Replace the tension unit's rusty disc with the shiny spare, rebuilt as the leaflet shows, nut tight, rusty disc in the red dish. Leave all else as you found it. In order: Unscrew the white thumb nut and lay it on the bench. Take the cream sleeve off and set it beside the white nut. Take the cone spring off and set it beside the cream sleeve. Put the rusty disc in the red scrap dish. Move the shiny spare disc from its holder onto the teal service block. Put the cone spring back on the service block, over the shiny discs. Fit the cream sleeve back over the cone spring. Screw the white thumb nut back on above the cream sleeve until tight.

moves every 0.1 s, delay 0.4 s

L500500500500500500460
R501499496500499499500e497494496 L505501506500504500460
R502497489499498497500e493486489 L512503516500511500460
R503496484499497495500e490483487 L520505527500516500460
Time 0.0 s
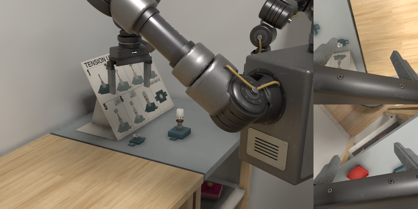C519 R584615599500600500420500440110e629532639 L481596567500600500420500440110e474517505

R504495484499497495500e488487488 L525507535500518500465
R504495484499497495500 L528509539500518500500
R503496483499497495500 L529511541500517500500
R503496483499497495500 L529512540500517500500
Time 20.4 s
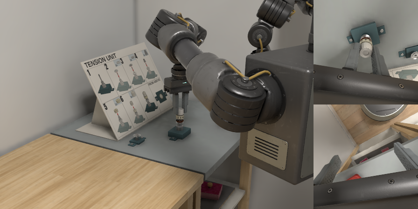C519 R587612585514599498426509433110e618523630 L522635623500600500412500453025e508552565

L500502500500558500500
L500501500500557500500e504495500
L500500500500557501500e502498500
L501500499500557500500e500500500
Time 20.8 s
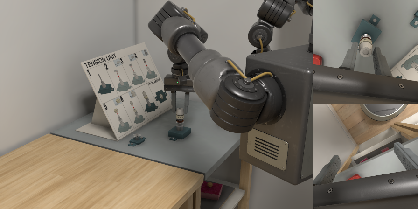C519 R587612585514599498426509433110e618524630 L522635623500600500405500532032e510547564

L500500500500557500500e500500500
L500500500500557500500e500500500
L500500500500557500500e500499499
L500500499500557500500e500500500
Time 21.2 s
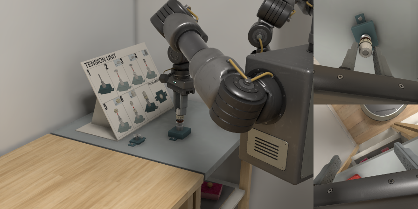C519 R587612585514599498426509433110e618523630 L522635623500600500460500592032e512544563

L500499500500557500500e500500500
L500500500500557500500e500500500
L500500500500557500500e501499500
L500500500500557500500e499500499
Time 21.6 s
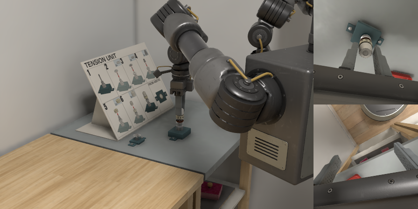C519 R587612585514599498426509433110e618524630 L522635623500600500541500591032e512544563

L501500500500557500500e499500499
L500500500500557500500e499501500
L500500500500558500500e500500500
L500500500500558500500e500499499
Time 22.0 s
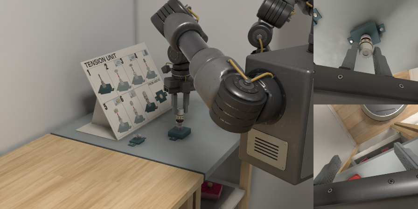C519 R587612585514599498426509433110e618524630 L522635623500600500595500532032e512544563

L500500499500557500500e500499499
L500499499500557500500e499500500
L500499500500557500500e499500500
L500500500500557500500
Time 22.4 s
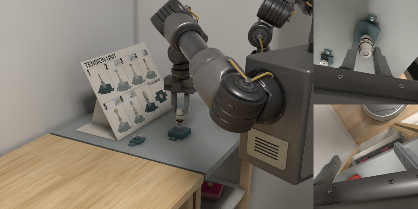C519 R587612585514599498426509433110e618523630 L522635623500600500587500451032e512544563

L500501500500557500500
L500500500500558500500
L500499500500550500468
L500499500500511500500e500500500
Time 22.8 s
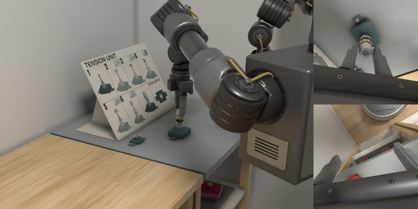C519 R587612585514599498426509433110e618523630 L522635623500600500523500403032e512544563

L500499500500469500500
L500500500500447500500
L500500500500442500500
L500500500500442500500
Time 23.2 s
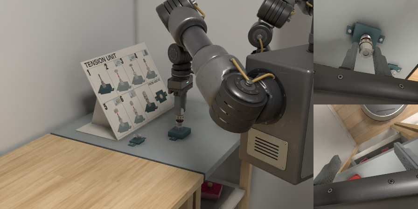C519 R587612585514599498426509433110e618523630 L522635623500600500452500412026e515540563

L500500500500442500500
L500500500500443500500
L500500500501442500500
L500500500501443500500e495509501
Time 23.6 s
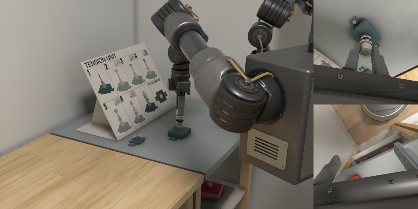C519 R587612585514599498426509433110e618523630 L522635623500600500512500401024e512544563

L500500500500443500500e499503500
L500500500500443500500e500501500
L500500500500443500500e500500500
L500500500500443500500e499499499
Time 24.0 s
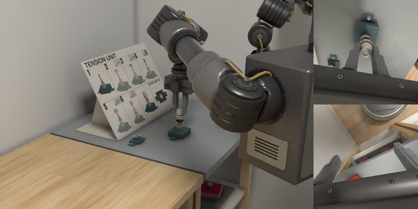C519 R587612585514599498426509433110e618523630 L522635623500600500588500453024e509549564

L500500500500443500500e500499500
L500500500500443500500e499501500
L500500500500442500500e499502500
L500500500500442500500e500500500
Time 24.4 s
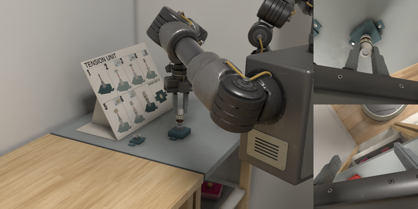C519 R587612585514599498426509433110e618524630 L522635623500600500597500523024e509550564

L500500500500442500500e500498499
L500500500500443500500e500500500
L500500500500443500500e500501500
L500500500500443500500e500500500
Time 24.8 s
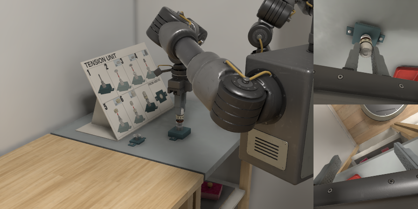C519 R587612585514599498426509433110e618523630 L522635623500600500539500592024e509550564

L500500500500442500500e500499500
L500499500500442500500e500500500
L500498500500442500500e500500500
L500498500500442500500e501498500
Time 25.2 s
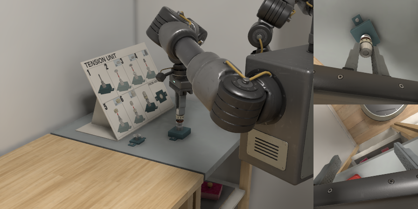C519 R587612585514599498426509433110e618524630 L522635623500600500459500591024e509550564

L500497500500442500500e501498500
L500497500500443500500e500500500
L500497500500447500500
L500497500500466501500e502500501
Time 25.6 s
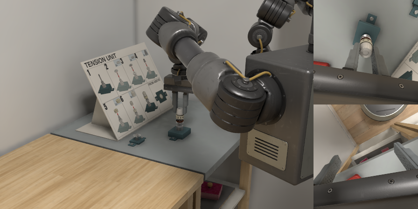C519 R587612585514599498426509433110e618524630 L522635623500600500405500530024e509550564

L500497500500487501500
hold
hold
L500497500500523500510
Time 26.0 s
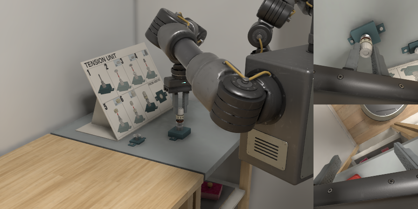C519 R587612585514599498426509433110e618523630 L522635623500600500411501455024e508551564

L500498500500546500508
L500498500500557501500
L500499500500558501500e508485498
L500502499500558500500
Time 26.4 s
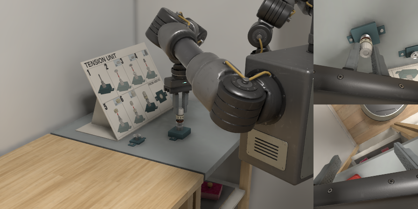C519 R587612585514599498426509433110e618524630 L522635623500600500412500453024e508551564

L500502499500558500500
L500501499500557500500e502497500
L500500500500557500500e500501501
L500500500500557500500e500501501
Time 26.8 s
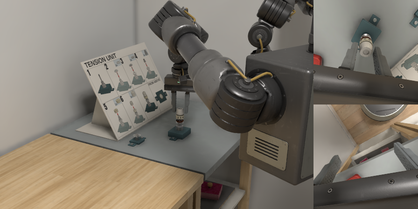C519 R587612585514599498426509433110e618524630 L522635623500600500405500532032e511546564

L500500500500558500500e501499500
L500500500500557500500e501500500
L500500500500557500500e500501500
L500500499500557500500e500500500
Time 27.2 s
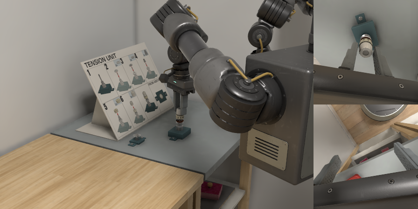C519 R587612585514599498426509433110e618523630 L522635623500600500459500591032e512544563

L500500499500557500500e500499500
L500499500500558500500e500500500
L501500500500558500500e500500500
L501500500500558500500e500500500
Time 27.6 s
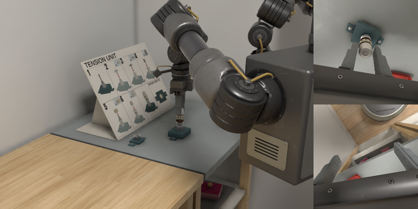C519 R587612585514599498426509433110e618524630 L522635623500600500540500591032e512544563

L500500500500558500500e499500499
L500500500500557500500e499500499
L500500500500557500500e500499499
L500499500500557500500e500499499
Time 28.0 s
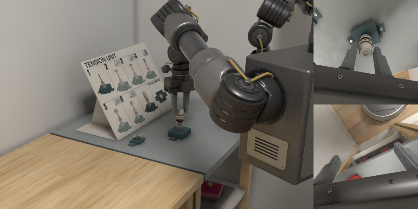C519 R587612585514599498426509433110e618523630 L522635623500600500595500531032e512544563

L500500500500557500500e500500499
L500500500500557500500e499500499
L500500500500557500500e500499500
L500500500500558500500
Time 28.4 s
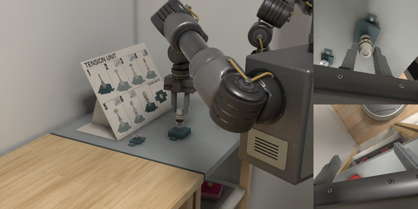C519 R587612585514599498426509433110e618523630 L522635623500600500587500451032e512544563

L500500500500558500500e505493499
L500499500500557500500
L500499500500549500468
L500500499500511500500
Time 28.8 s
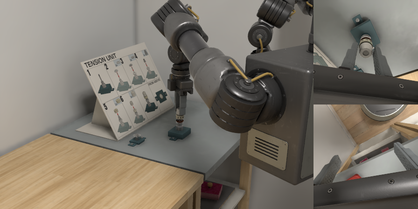C519 R587612585514599498426509433110e618523630 L522635623500600500522500403032e512544563

L500500500500469500500
L500500500500446500500
L500500500500442500500
L500500500500442500500
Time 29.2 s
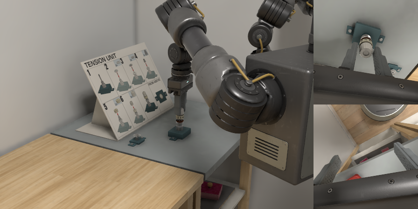C519 R587612585514599498426509433110e618524630 L522635623500600500452500412026e515540563

L500500500501442500500
L500500500500442500500
L500500500500442500500
L500500500501443500500e494510501
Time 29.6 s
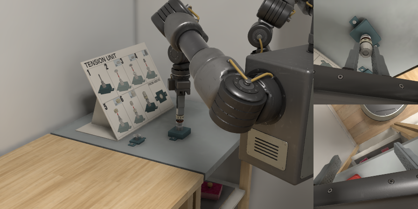C519 R587612585514599498426509433110e618524630 L522635623500600500523500403025e513544563

L500500500501443500500e496505500
L500500500500443500500e500501500
L500500500500443500500e501499500
L500500500501443500500e498499499
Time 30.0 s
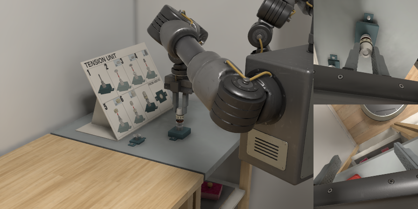C519 R587612585514599498426509433110e618524630 L522635623500600500588500452025e510549564

L500500500500443500500e500500500
L500500500500443500500e499500499
L500500500500443500500e500500500
L500500500500443500500e500500500
